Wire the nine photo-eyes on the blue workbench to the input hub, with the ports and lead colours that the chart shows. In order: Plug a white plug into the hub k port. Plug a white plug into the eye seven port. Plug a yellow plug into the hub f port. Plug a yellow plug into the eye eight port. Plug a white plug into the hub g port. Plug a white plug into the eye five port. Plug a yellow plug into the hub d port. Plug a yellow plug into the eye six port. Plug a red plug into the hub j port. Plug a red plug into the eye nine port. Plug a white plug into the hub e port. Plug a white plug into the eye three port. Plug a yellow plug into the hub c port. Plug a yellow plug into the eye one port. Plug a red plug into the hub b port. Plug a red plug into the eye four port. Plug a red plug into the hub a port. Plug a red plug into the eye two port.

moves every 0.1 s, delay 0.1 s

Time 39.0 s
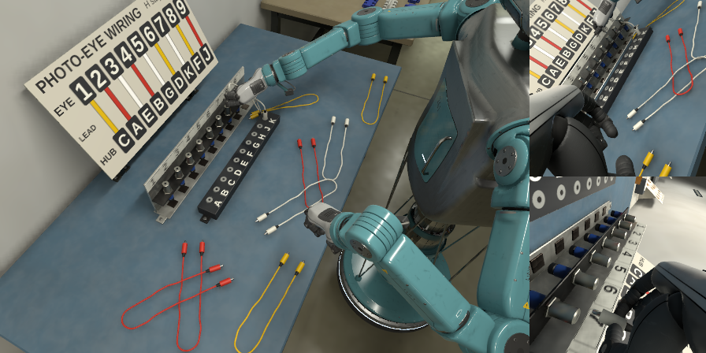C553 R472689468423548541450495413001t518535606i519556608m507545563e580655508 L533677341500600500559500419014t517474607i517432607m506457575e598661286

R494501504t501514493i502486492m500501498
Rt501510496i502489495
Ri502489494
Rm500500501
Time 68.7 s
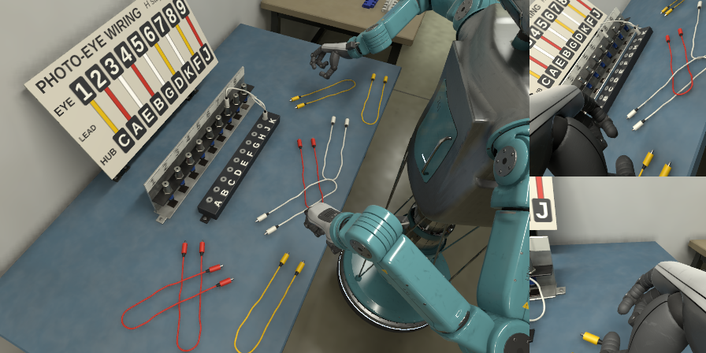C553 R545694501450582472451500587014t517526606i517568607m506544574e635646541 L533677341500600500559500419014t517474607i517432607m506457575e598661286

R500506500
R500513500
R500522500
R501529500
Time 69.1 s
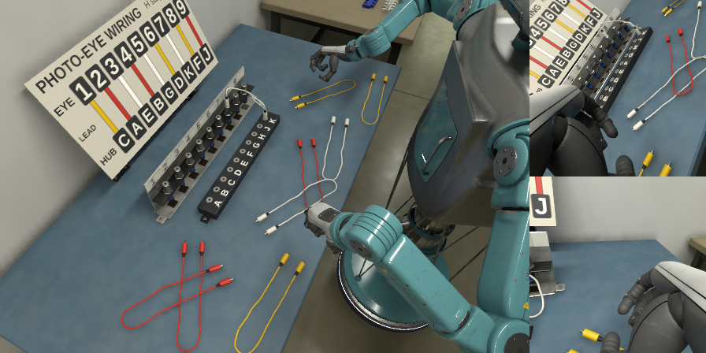C553 R545699501450582472451500587014t517526606i517568607m506544574e635648540 L533677341500600500559500419014t517474607i517432607m506457575e598661286

R501532500
R500532500
R500525500499500499500
R500516500
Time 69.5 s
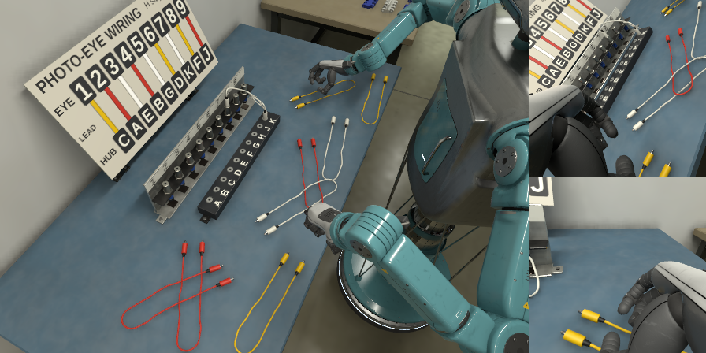C553 R545712501450582472451500587014t517526606i517568607m506544574e635655538 L533677341500600500559500419014t517474607i517432607m506457575e598661286

R501508500
hold
R500500500
hold
R499500500
R496503498
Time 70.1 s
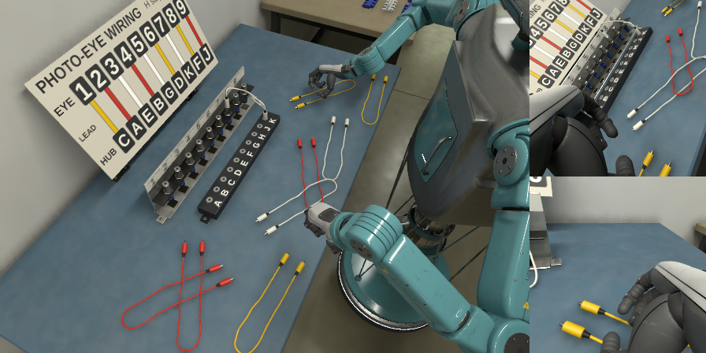C553 R545714501450582472451501587014t517526606i517568607m506544574e635656538 L533677341500600500559500419014t517474607i517432607m506457575e598661286

R492506495
R486511492
R481516490500501500500
R481518490e484521486
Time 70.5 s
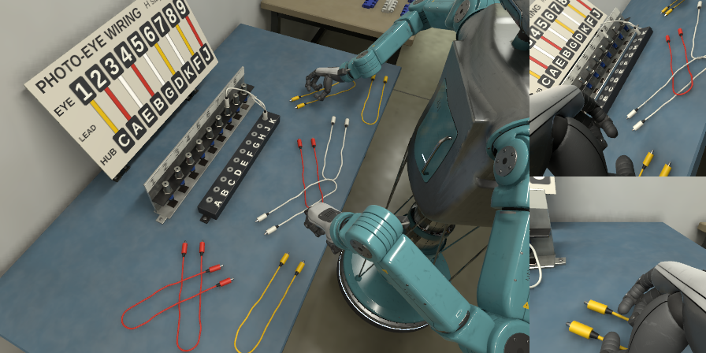C553 R541718499450582472451501587014t517526606i517568607m506544574e631664533 L533677341500600500559500419014t517474607i517432607m506457575e598661286

R484516491
R490514494
R495513497
R499509499
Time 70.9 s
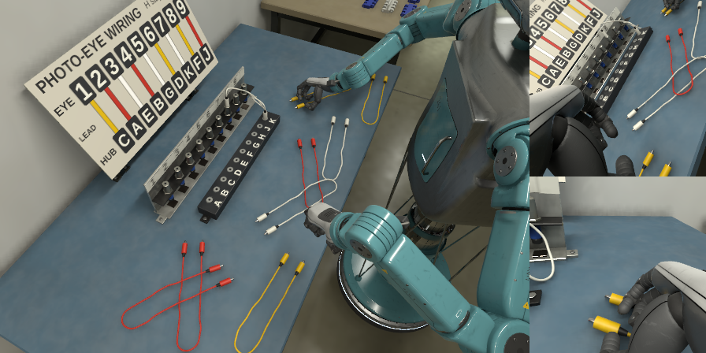C553 R534724495450582472452500588014t517526606i517567607m506544574e627669529 L533677341500600500559500419014t517474607i517432607m506457575e598661286

R500510500
hold
R500507502499501499500i499504502
Ri499502501
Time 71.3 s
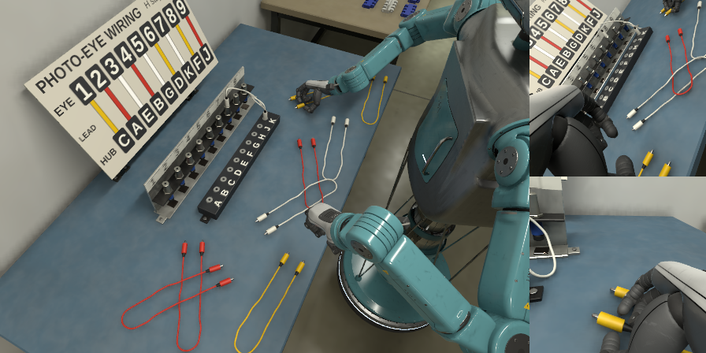C553 R534726495450582473452500588014t517526606i517567607m506544574e627670529 L533677341500600500559500419014t517474607i517432607m506457575e598661286

R501501500i500501501
hold
Rt500500501
hold
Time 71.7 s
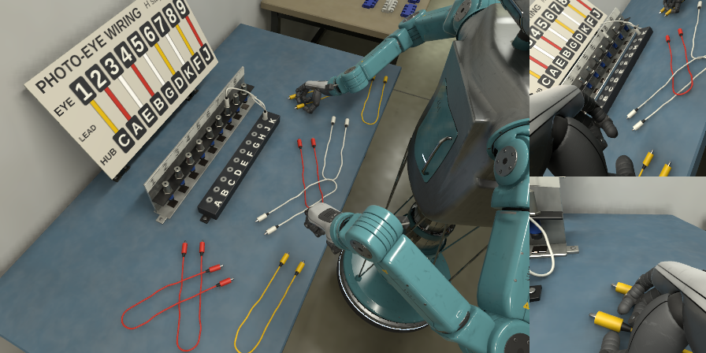C553 R534726495449582473453500588014t517526606i517568608m506544574e627670529 L533677341500600500559500419014t517474607i517432607m506457575e598661286

hold
Ri499501500
R500501500t500502500i500497500
Rt500505500i500495500
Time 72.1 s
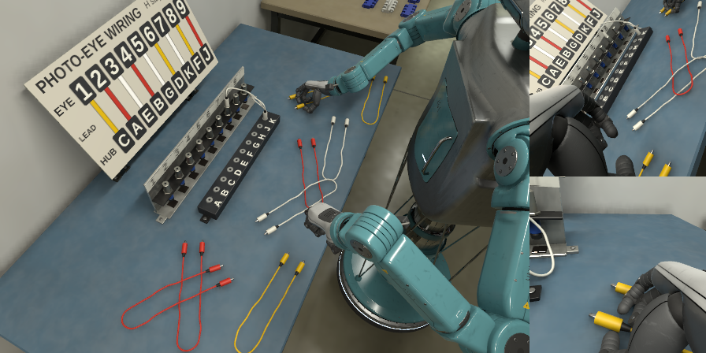C553 R534726495450582473453500588014t517526607i517568608m506544574e627670529 L533677341500600500559500419014t517474607i517432607m506457575e598661286

hold
Ri501495500
Ri501495500
Rt500501500i501495500
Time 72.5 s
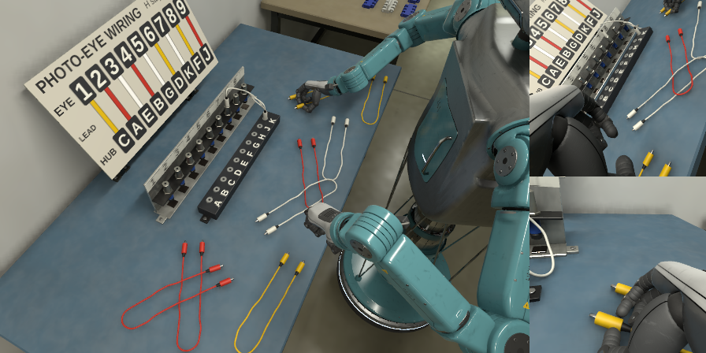C553 R534726495450582473453500588007t518531606i518562608m506544574e627670529 L533677341500600500559500419014t517474607i517432607m506457575e598661286

R501500500t500502500i500495500
Rt500503500i500495500
Rt500503498i500496498
Rt501511494i502489493m500500497
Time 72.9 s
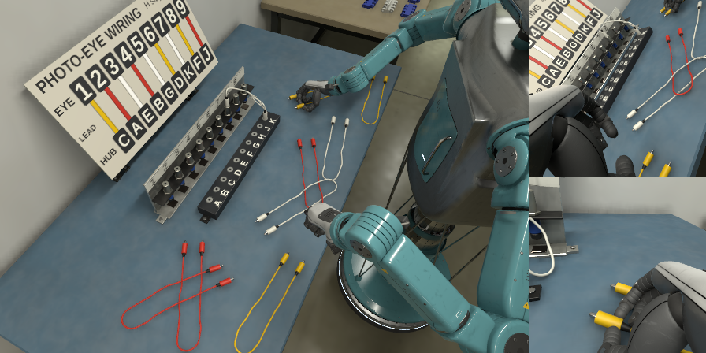C553 R534726495450582473453500588003t518532607i518558608m506544574e627670529 L533677341500600500559500419014t517474607i517432607m506457575e598661286

Rt502519489i504483488
Rt502517491i504484490m500500497
Rt501512494i502488493m500500497
R500495500t501509496i502490495m500500497
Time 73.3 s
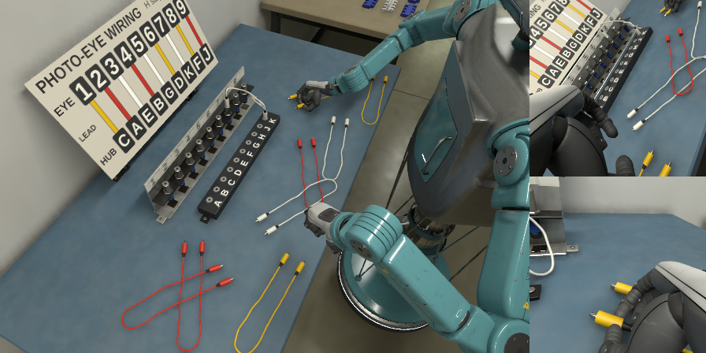C553 R534726495450582473453500588001t518534606i519557608m506544571e627670529 L533677341500600500559500419014t517474607i517432607m506457575e598661286

R500489500m500500497
R499480499501499499500m500500497
R497471497502497498500
R492463494503493495500m500500497e487483509
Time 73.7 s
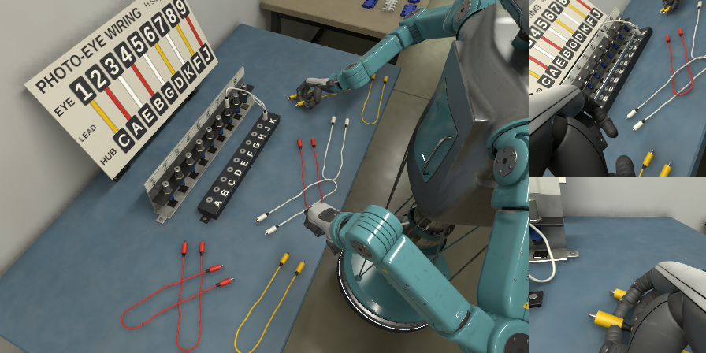C553 R534720495451583473452500588001t517534606i519557608m506544567e626667531 L533677341500600500559500419014t517474607i517432607m506457575e598661286

R489458490505489493500e480481508
R487454487506486491500t501510495i502489494m500500497
R486453486507485491500t501509495i502490494m500501498
R486452485508485491500
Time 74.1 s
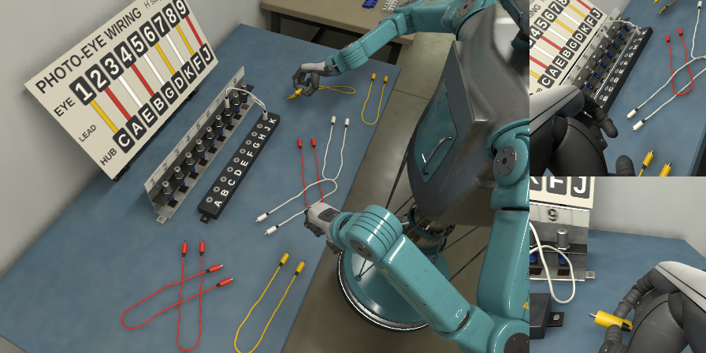C553 R530701491465589472438500578001t518534606i519557608m506544564e616660533 L533677341500600500559500419014t517474607i517432607m506457575e598661286

R486454484509485491500t500509495
R486460484510484491500
R485468483511482492500
R483481481513480492500
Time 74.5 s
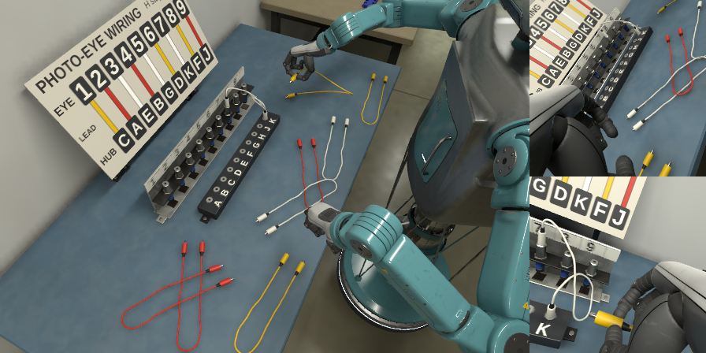C553 R525683484483596479421499561002t517534606i519557608m506545563e601654528 L533677341500600500559500419014t517474607i517432607m506457575e598661286

R482492480515478492500e467488482
R482498478517477493500e470488482
R483500478518477494500t500510495i501489494
R484500478518477496500t500509495i501490494
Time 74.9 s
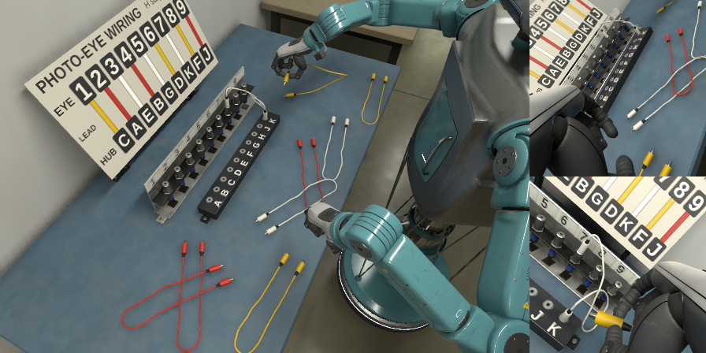C553 R518680475498600500405498532002t517534606i519557608m506545563e588650520 L533677341500600500559500419014t517474607i517432607m506457575e598661286

R484500478518477498500
R485500478519477499500
R486501478519477501500t500510495i502489493
R486501479518477503500t500509495
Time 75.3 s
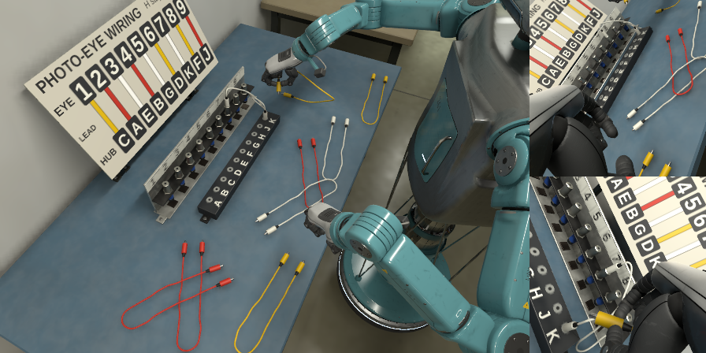C553 R511680467497596528400498497001t517534606i518557608m506545563e579646512 L533677341500600500559500419014t517474607i517432607m506457575e598661286

R486501479517477504500t500510495
R486501479517477506500
R487501479517477508500
R488503480516477509500t501512494i503487492e495496494
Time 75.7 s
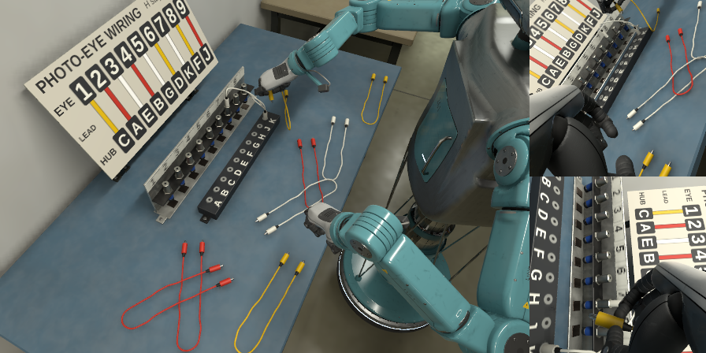C553 R504680459477585548408496462001t516534606i518557608m506545563e575645506 L533677341500600500559500419014t517474607i517432607m506457575e598661286

R487504480515478510500t500510495i502489493e496497496
R486511479513479511500t500509495m500501499e497503494
R484521477512480511500i502490494
R482529476510482510500t501511494i503488492
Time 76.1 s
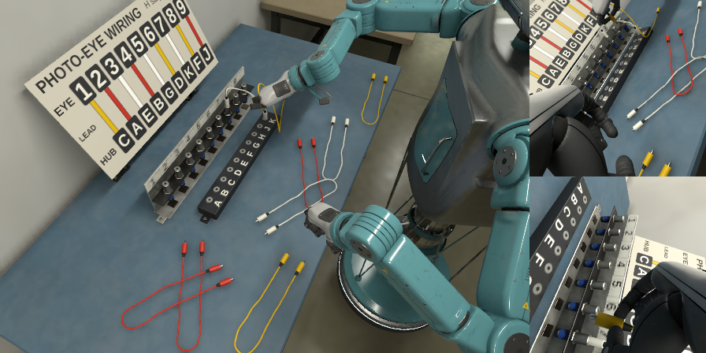C553 R497683450449568553425496434002t515534606i518557608m506545562e573646503 L533677341500600500559500419014t517474607i517432607m506457575e598661286

R481535476508484510500t501513493i503486491
R482537478506486510500t502515491i504484489
R483536481505487509500t502517490i504482488
R487532489503491506500t502519488i504481486
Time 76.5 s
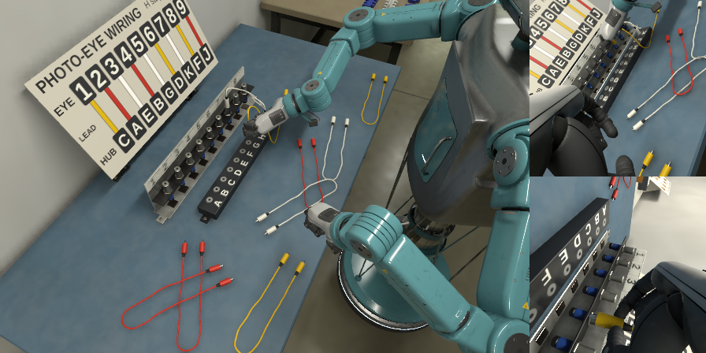C553 R488697439428552546443495418002t515534606i518557608m506546562e573655496 L533677341500600500559500419014t517474607i517432607m506457575e598661286

R490527497501496503500t502520487i504480485
R493519502
R496512502t502518489i503481487
R498506501t502514492i503485490
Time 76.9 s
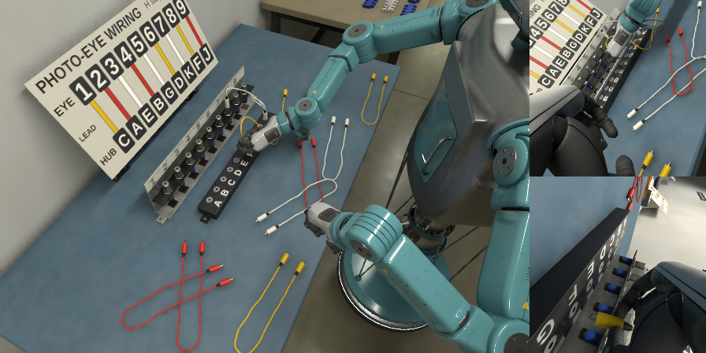C553 R483707438424548543449495414002t515535606i519557608m506546562e574660492 L533677341500600500559500419014t517474607i517432607m506457575e598661286

Rt501510494i502488493m500500499
Rt501508495i502490494
hold
R500500501m500500501
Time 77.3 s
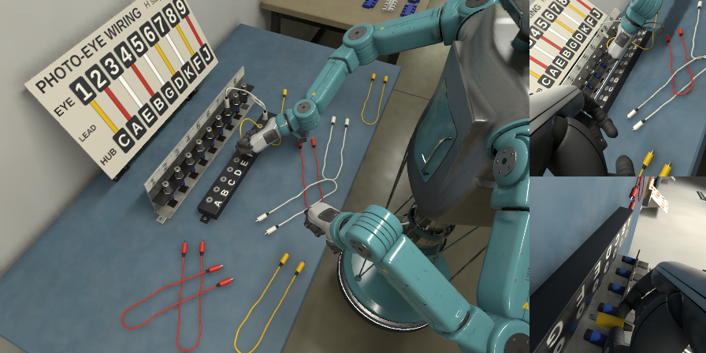C553 R483708438424548543449495414002t515534606i519557608m506546561e574661492 L533677341500600500559500419014t517474607i517432607m506457575e598661286

R500501501498500501500
R500503501496500502500e503503502
R500505501496500502500
R500506500497500502500
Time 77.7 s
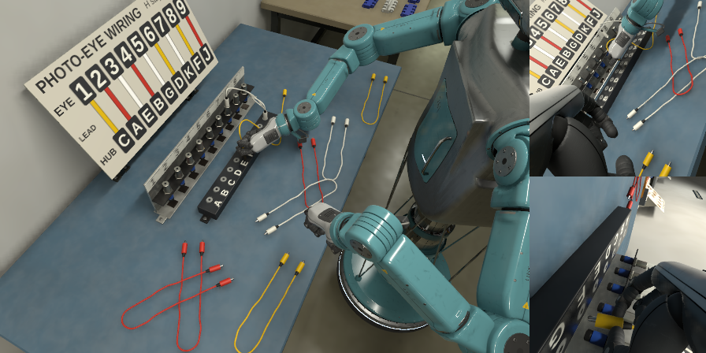C553 R483708438423548541449491415002t515534606i521557608m506546562e575662492 L533677341500600500559500419014t517474607i517432607m506457575e598661286

R501506500498500501500
R501506500
R500505501
R500505501t502509494
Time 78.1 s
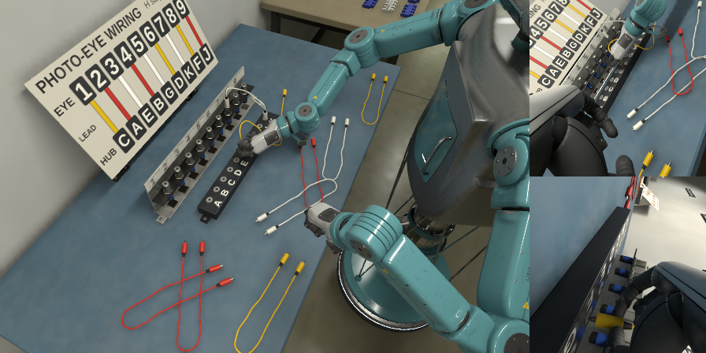C553 R483710438422548540449488415002t514535606i521557608m506546562e576664492 L533677341500600500559500419014t517474607i517432607m506457575e598661286

R500505501500500500500t502512494i500488493
Rt503514492i500486491
Rt504515491i501484490
Rt505517490i502482488
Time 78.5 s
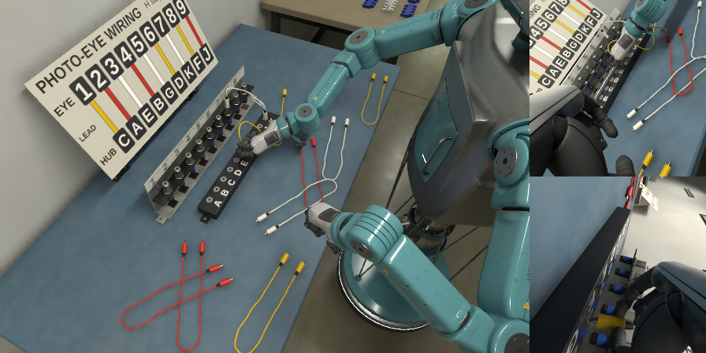C553 R483711438422548540449487415001t513535606i520557608m506546562e576664492 L533677341500600500559500419014t517474607i517432607m506457575e598661286

Rt505519488i502481486
Rt506519488i503480486
R500500501
R500497500
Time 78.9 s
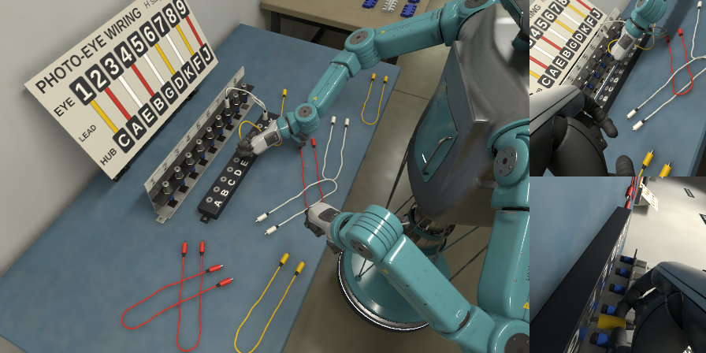C553 R483711438422548540449487415001t512535606i519557607m506546562e576664492 L533677341500600500559500419014t517474607i517432607m506457575e598661286

R500494500
R500493500t505516490i503484489
R500495500t504512493i502487492m500500499
Rt503508496i501490495
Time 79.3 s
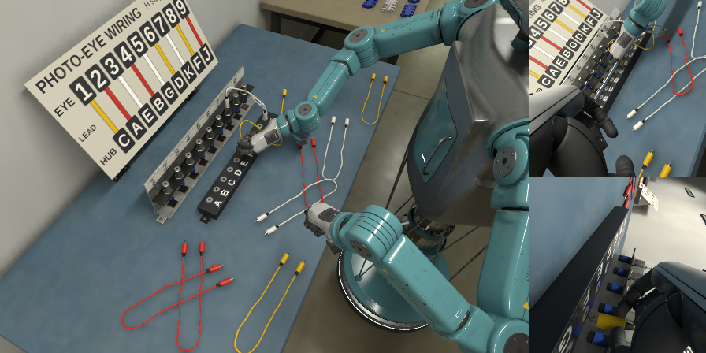C553 R483709438422548540449488415001t514535606i519556607m506546562e576663493 L533677341500600500559500419014t517474607i517432607m506457575e598661286

hold
Ri502490494m500500501
hold
R500502500499500503500
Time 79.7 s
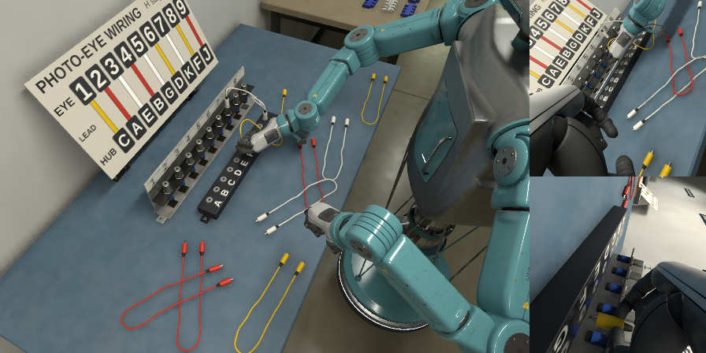C553 R483708438422548540449488415002t514534606i518557608m506546562e576663493 L533677341500600500559500419014t517474607i517432607m506457575e598661286

R500503500499500505500
R500505500499500504500
R500506500
R501507500
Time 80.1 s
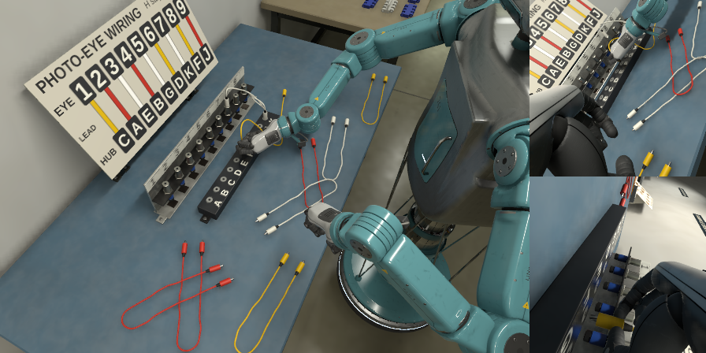C553 R483710438420545539450484415002t514534606i518557608m506546562e578666492 L533677341500600500559500419014t517474607i517432607m506457575e598661286

R500505500
Rt502510494i503489493
Rt502512493i503487492
Rt502514492i500486491
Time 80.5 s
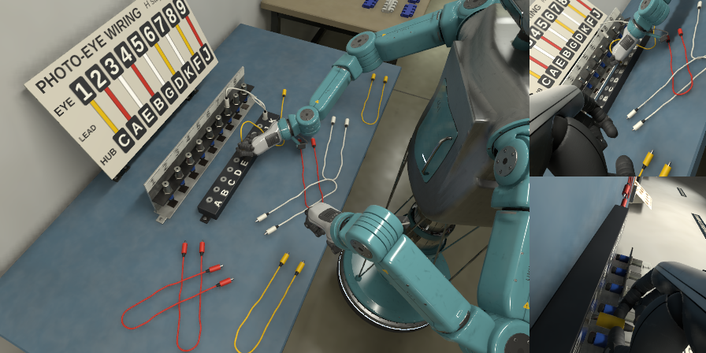C553 R483711438419544539450483415001t515535606i524557608m506546562e578667491 L533677341500600500559500419014t517474607i517432607m506457575e598661286

Rt503515491
R501501501t505517490i502482488
Rt504513493i502485491
Rt504509495i502488493m500500499
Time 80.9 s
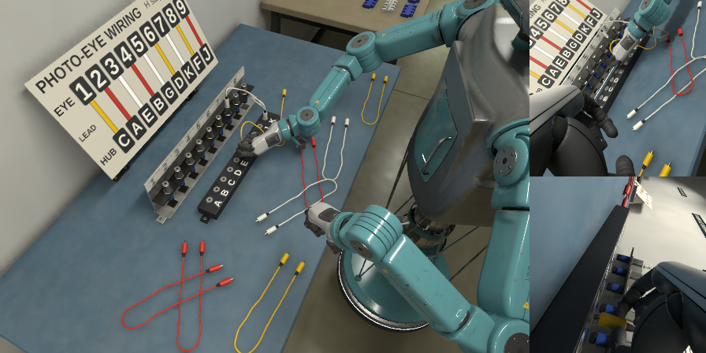C553 R483711438419544539450484415001t513535605i519557608m506546562e578667491 L533677341500600500559500419014t517474607i517432607m506457575e598661286

Rt504512493i502486491
R501503500t505514492i503484489
R501505500t505516491i504482488m500499501
R501507500t505518489i504480486
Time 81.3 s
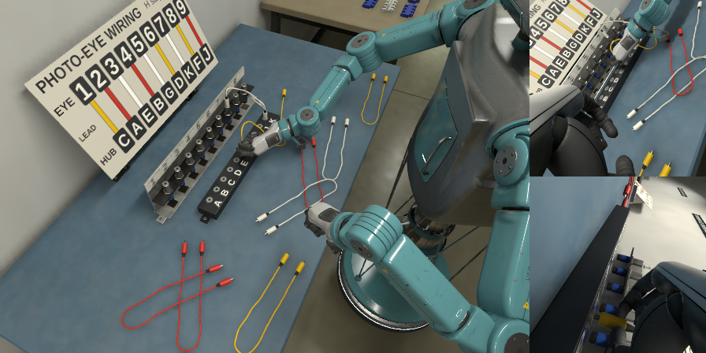C553 R483711438419544539450484415001t513535605i518557608m506546562e578667491 L533677341500600500559500419014t517474607i517432607m506457575e598661286

R501508500t505519488
R501509501t505519489
R501510502
R501511502
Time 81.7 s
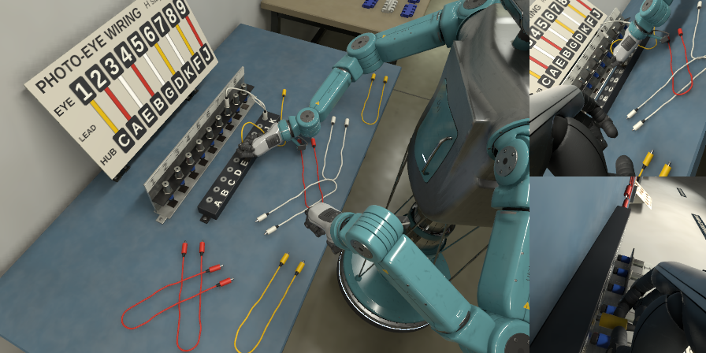C553 R483712438419544539450483415000t512536605i519557608m506545563e579668491 L534677341500600500559500419014t517474607i517432607m506457575e598661286

R501511502
R501510502
R502507502
R502505501
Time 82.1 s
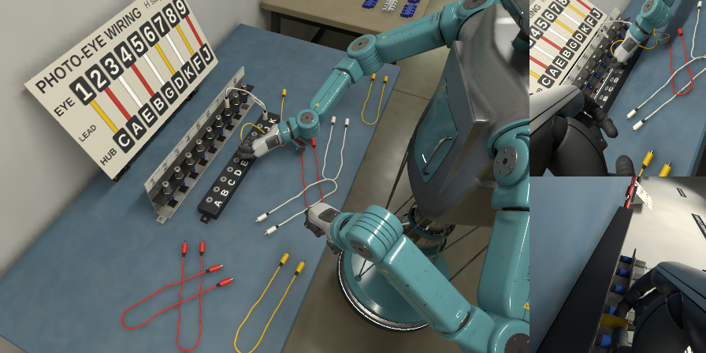C553 R483714438419544539450483415000t512536605i519557608m506545563e579669490 L534677341500600500559500419014t517474607i517432607m506457575e598661286

R501503501
R501501500
R501499500
hold
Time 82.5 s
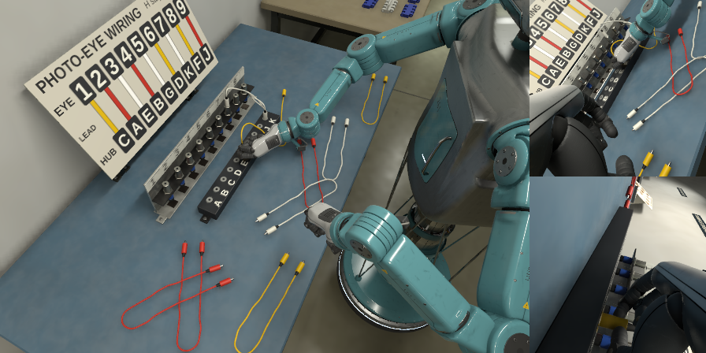C553 R483713438420545539450484415000t512536605i519557608m506545563e579668491 L533677341500600500559500419014t517474607i517432607m506457575e598661286

hold
Rt505514492i502484489
Rt502505498i501494497
Rt500499500i499500500
Rt499499500i499501500
Rt500498500i500502500
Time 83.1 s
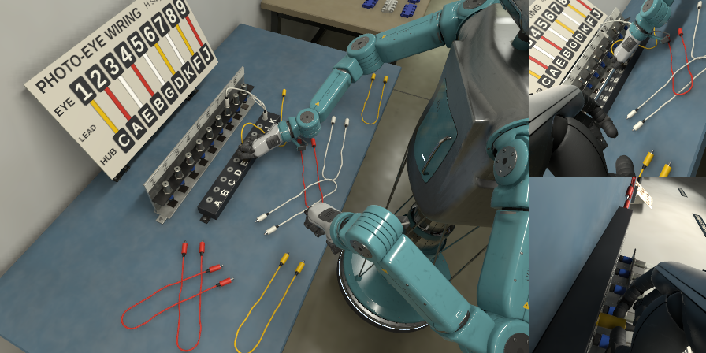C553 R483713438420545539450484415002t513534606i519558609m506545563e579668491 L533677341500600500559500419014t517474607i517432607m506457575e598661286

Rt500497499i500502499
Ri500502499
hold
R500499499i500501500
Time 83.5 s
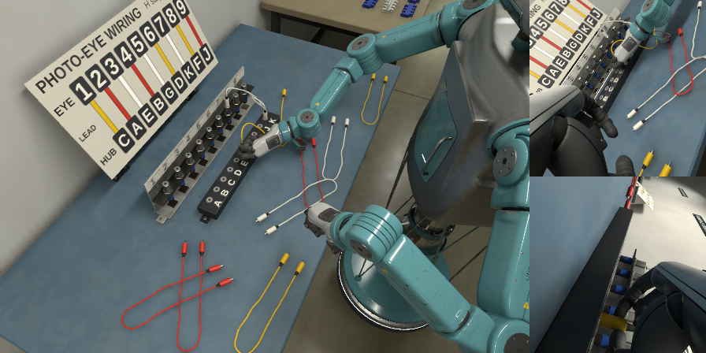C553 R483713438420545539450484415006t512532605i519561608m506545563e579668491 L533677341500600500559500419014t517474607i517432607m506457575e598661286

R504497498t502500501i499502500m500499505
R509495495t504498501i499504500m500498507e500497505
R517490492t504498501i499503500m500498507e501496508
R525484487t503497501i500503500m500500506e502497510
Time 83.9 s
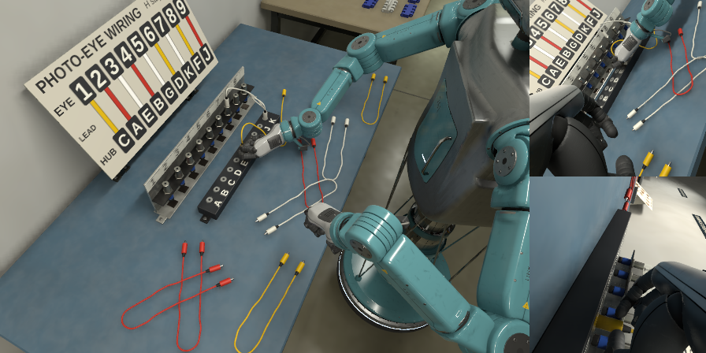C553 R486712436419544539450484415008t515530606i518564608m506543568e579667493 L533677341500600500559500419014t517474607i517432607m506457575e598661286

R533480484i499502500m500501504e503498510
R536477484t500497500i499502500m500501503e503498509
R532476492498502496500t500498500e502495510
R526477502496505492500i500501500e500492512
